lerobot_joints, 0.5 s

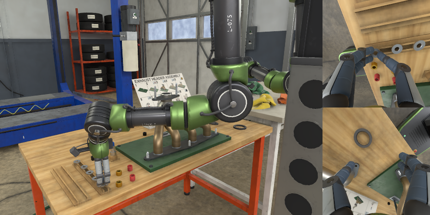R joints 20 -15 117 -14 -64 -159, 402 -365 131, 0 0 -100, -77 64 0, 100, tips 0 -59 145, 12 58 147, -12 58 146. L joints 48 -12 99 37 -71 110, 350 422 38, 0 0 -100, 97 -26 0, 6, tips 0 10 146, 12 -13 147, -12 -14 147. Torso joints 689. Base. Camera -311 693 453, 76 -60 -25, -62 -78 -1
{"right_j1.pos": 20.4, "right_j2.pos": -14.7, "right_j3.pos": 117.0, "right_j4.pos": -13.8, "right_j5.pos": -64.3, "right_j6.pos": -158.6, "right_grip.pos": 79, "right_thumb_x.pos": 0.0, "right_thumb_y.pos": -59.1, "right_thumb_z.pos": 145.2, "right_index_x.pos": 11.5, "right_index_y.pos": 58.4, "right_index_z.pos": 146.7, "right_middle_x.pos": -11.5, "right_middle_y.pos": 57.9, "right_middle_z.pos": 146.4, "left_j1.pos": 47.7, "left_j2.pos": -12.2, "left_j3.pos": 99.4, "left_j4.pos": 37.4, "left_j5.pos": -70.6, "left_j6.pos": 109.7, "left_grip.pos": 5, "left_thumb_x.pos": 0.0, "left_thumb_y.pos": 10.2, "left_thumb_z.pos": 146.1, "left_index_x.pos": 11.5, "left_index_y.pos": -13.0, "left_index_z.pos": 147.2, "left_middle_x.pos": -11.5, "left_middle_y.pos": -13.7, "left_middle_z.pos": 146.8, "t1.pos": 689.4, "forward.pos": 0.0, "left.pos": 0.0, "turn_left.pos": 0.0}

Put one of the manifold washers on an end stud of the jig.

{"right_j1.pos": 20.4, "right_j2.pos": -14.7, "right_j3.pos": 117.0, "right_j4.pos": -13.8, "right_j5.pos": -64.3, "right_j6.pos": -158.6, "right_grip.pos": 80, "right_thumb_x.pos": 0.0, "right_thumb_y.pos": -58.9, "right_thumb_z.pos": 145.2, "right_index_x.pos": 11.5, "right_index_y.pos": 59.2, "right_index_z.pos": 146.3, "right_middle_x.pos": -11.5, "right_middle_y.pos": 58.0, "right_middle_z.pos": 146.3, "left_j1.pos": 47.7, "left_j2.pos": -12.6, "left_j3.pos": 102.6, "left_j4.pos": 36.7, "left_j5.pos": -72.9, "left_j6.pos": 111.6, "left_grip.pos": 0, "left_thumb_x.pos": 0.0, "left_thumb_y.pos": 1.7, "left_thumb_z.pos": 142.0, "left_index_x.pos": 11.5, "left_index_y.pos": -6.2, "left_index_z.pos": 144.0, "left_middle_x.pos": -11.5, "left_middle_y.pos": -5.8, "left_middle_z.pos": 144.6, "t1.pos": 689.5, "forward.pos": -0.1, "left.pos": 0.0, "turn_left.pos": 0.0}
